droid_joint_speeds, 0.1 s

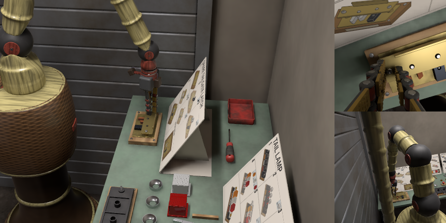R joints -10 18 41 98 0 23 30, 509 84 63, 0 0 -100, -35 -94 0, 16. Torso joints 260. Base. Camera 646 -1299 1078, -4 80 -59, 100 5 0

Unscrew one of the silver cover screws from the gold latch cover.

[-0.01, -0.03, 0.02, 0.02, -0.03, -0.04, 1.97, 0.94, 0.000, 0.000, 0.000, 0.00]
